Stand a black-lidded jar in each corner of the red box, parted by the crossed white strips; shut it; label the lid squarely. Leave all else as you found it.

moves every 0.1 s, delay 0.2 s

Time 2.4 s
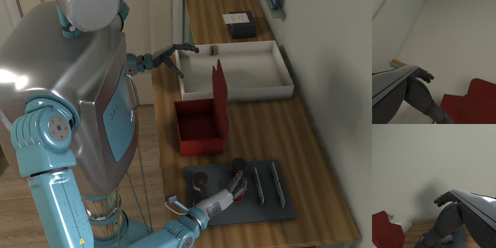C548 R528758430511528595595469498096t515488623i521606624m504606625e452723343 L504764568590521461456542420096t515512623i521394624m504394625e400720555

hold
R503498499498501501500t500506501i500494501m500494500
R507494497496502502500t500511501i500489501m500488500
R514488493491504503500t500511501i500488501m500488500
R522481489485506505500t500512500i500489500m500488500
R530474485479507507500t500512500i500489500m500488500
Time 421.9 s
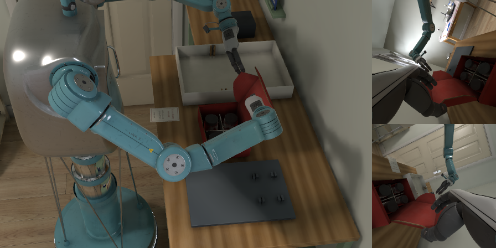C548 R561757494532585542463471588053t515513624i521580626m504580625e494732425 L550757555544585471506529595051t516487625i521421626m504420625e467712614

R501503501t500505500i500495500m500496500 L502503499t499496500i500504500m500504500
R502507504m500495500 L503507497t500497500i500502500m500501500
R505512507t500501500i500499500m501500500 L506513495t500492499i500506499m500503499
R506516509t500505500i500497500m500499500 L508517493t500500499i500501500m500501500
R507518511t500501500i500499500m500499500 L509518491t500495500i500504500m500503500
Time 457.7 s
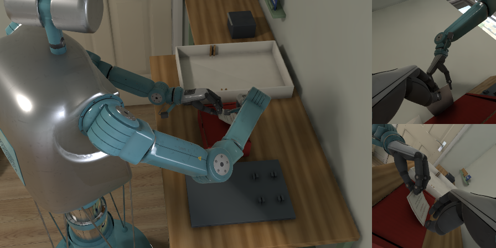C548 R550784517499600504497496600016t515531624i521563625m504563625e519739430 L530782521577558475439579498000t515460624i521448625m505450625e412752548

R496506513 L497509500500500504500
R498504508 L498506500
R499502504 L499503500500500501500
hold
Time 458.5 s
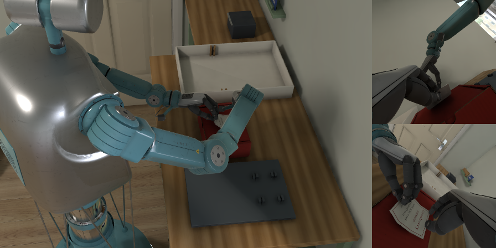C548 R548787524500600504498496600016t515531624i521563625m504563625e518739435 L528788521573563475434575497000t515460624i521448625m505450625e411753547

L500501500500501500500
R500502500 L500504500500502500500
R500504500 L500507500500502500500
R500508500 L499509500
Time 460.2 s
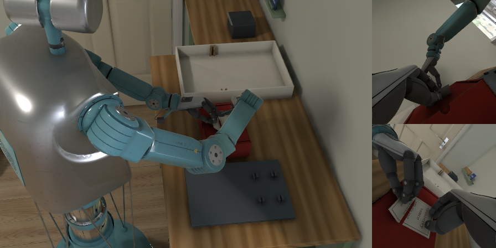C548 R548793524500600504498496600016t515531625i521563625m504563625e516740436 L527792521573563473434575498000t516460625i521447625m505450626e413752548

R481498496t501500499 L502497500t499502500i500497500m500497500
R481501498 L502497500t500503500i500497500m500497500
R488507498 Lt500507500i500494500m500491500
R495509499 Lt500507499
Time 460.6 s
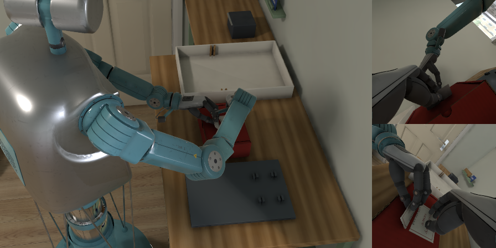C548 R540792523500600504498496600016t515532624i521563625m504563625e515743432 L528791521573563473434575498004t515464625i521444625m505446625e414751548

R500510500 Lt500507499i500496500
R500507501 Lm499498500
R500506500
hold
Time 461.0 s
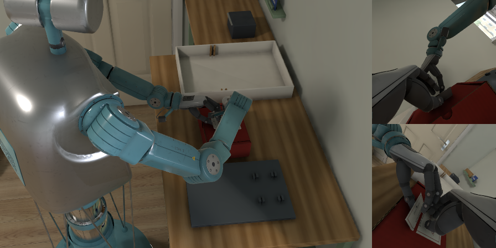C548 R540794522500600504498496600017t516531624i521563625m504563625e514744431 L528791520573563473434575498017t515472624i521439625m505439625e414751548

L498499501t500499500
Rt499501501 L497497500t500498500
L494495500t500496500
L491493500
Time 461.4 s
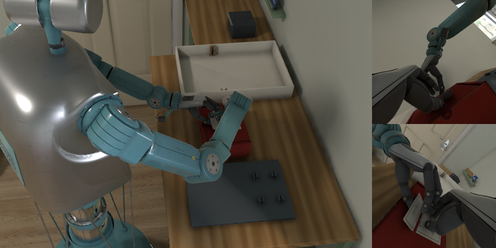C548 R540794523500600504498496600017t516531624i521563625m504563625e514744432 L528790520573563473434575498019t514473624i521439625m504439625e413752548

L489491499t501495500
Rt495499500 L489489498t502494499
L487487498t503493499
Rt493496500 L486485498t504491498
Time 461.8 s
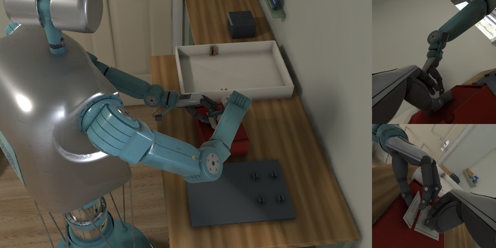C548 R539794523500600504498496600013t519535624i521563625m504563625e514744432 L524787520573563473434575498019t512473625i521439625m504439625e408753549

Rt493495501 L487489499t504494499
R501506498t494494501 L492493498
Rt494494501
Rt496493501 L498498500
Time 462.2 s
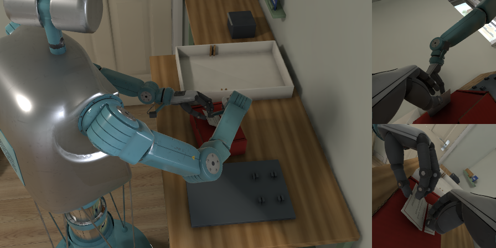C548 R540794523500600504498496600013t515535624i521563625m504563625e514744432 L520783519573563473434575498013t515467624i521439625m504439625e402756548

Lt501499500
Rt498493501
Rt498493502 Lt501500500
R501504498t498492502
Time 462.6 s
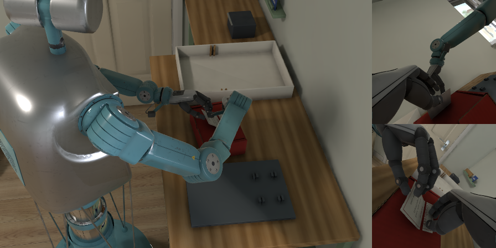C548 R539794523500600504498496600014t513533623i521563625m504563625e514744432 L520783519573563473434575498013t516467624i521439625m504439625e401756548

R501501498t499492502
R501496497 Lt500501499
R501491498t500493501
R500489499500500500500t501500500 Lt499501500
R500493500t502504499
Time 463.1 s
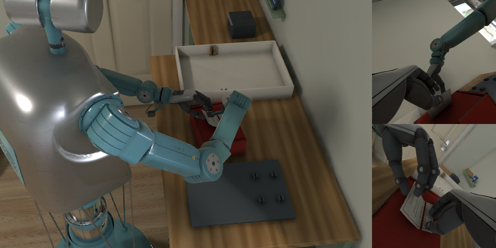C548 R540793522500600503498497600021t512527625i521563625m504563625e515744431 L520783519573563473434575498013t516467624i521439625m504439625e401756548

R500498500t502505499
Lt499500500
Rt501502500
Lt499501500
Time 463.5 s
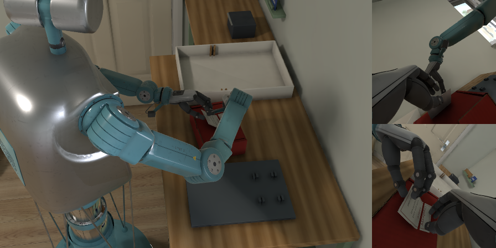C548 R540790522500600503498497600018t514530625i521563625m504563625e515743431 L520783519573563473434575498014t516468624i521439625m504439625e401756548

hold
R500500501
hold
Lt498500500
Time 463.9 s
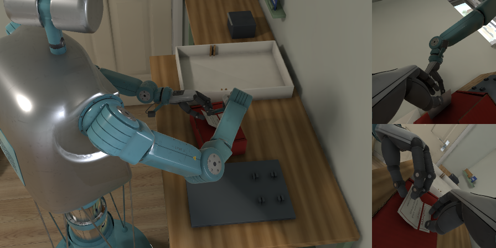C548 R540790522500600503498497600017t515531625i521563625m504563625e515743431 L520783519573563473434575498015t516469624i521439625m504439625e401756548

hold
hold
hold
hold
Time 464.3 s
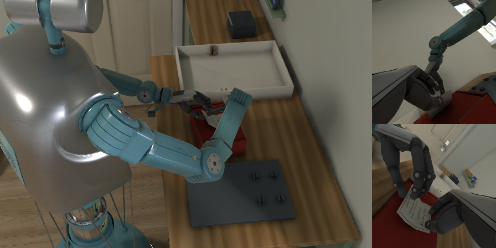C548 R540790522500600503498497600017t515531625i521563625m504563625e515743431 L520783519573563473434575498015t514469624i521439625m504439625e401756548

Lt500500501
Lt501500501
hold
Lt501499500
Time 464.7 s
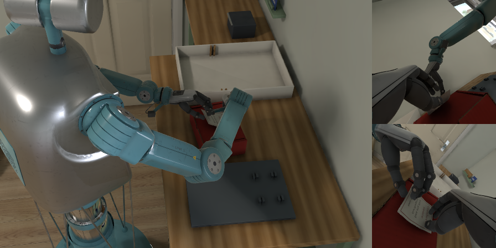C548 R540790522500600503498497600017t515531625i521563625m504563625e515743431 L520783519573563473434575498015t514469625i521439625m504439625e401756548

hold
L500501500
L500502501
L499504502t501500499
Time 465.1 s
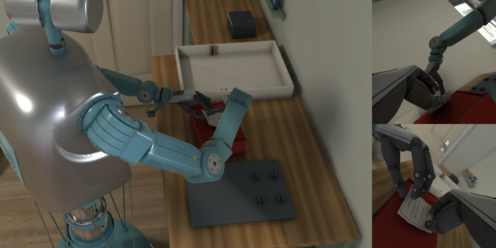C548 R540790522500600503498497600017t515531625i521563625m504563625e515743431 L520783519573563473434575498014t515469625i521439625m504439625e401756548

L498507502
L498509503
L498510503
L498510502
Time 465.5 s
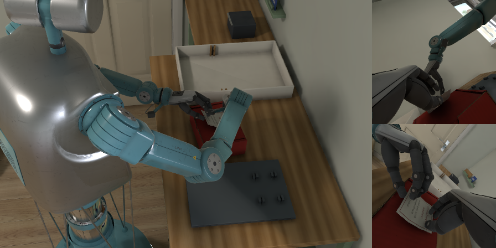C548 R540790522500600503498497600017t515531625i521563625m504563625e515743431 L519785520573563473434575498014t516468624i521439625m504439625e401755549

L498510501
L498509500
L499507500t499500500
hold
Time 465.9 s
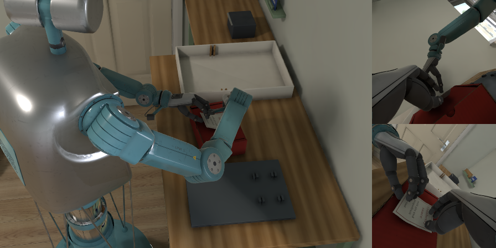C548 R540790522500600503498497600017t515531625i521563625m504563625e515743431 L518789521573563473434575498014t516468624i521439625m504439625e402754550

L500501500
hold
Lt498500500
hold
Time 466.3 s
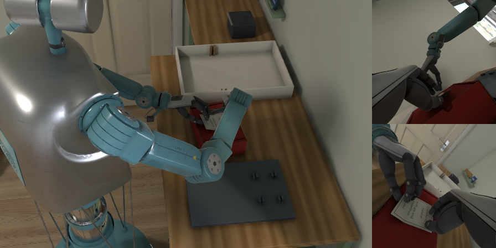C548 R540790522500600503498497600017t515531625i521563625m504563625e515743431 L518791520573563473434575498014t516468624i521439625m504439625e402754550

hold
L500500501t498501501
R500501502
R501504506
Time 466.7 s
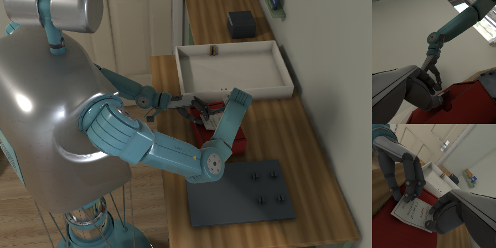C548 R540790522500600503498497600017t515531625i521563625m504563625e515743431 L518791520573563473434575498014t515468624i521439625m504439625e403754550

R501507509 Lt499500500
R501508508
R500508505
R500508502
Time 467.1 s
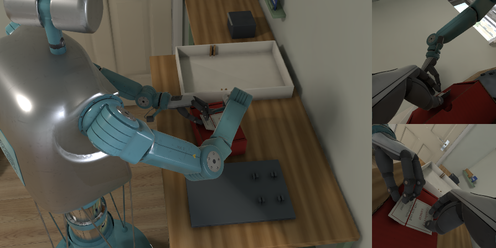C548 R540792525500600503498497600017t515531625i521563625m504563625e514743434 L518791520573563473434575498015t515469625i521439625m504439625e403754550

R500507500
R500507499 Lt500499499
hold
Lt501499500
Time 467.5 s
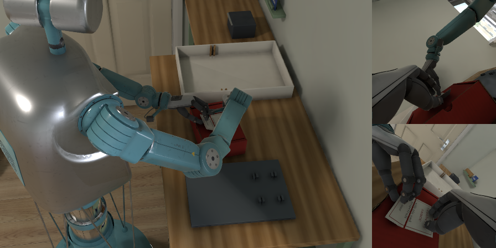C548 R540793526500600504498496600017t515531625i521563625m504563625e514743435 L518790520573563473434575498015t514469625i521439625m504439625e403754550

hold
L499500500
Rt500501499 L497500499
L495500499
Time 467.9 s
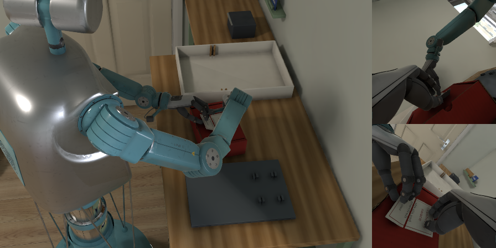C548 R540793526500600503498497600017t515531625i521563625m504563625e514743435 L518790520573563473434575498014t515468625i521439625m504439625e402754550

L495500499
L496500499
L497500500
Rm500499500
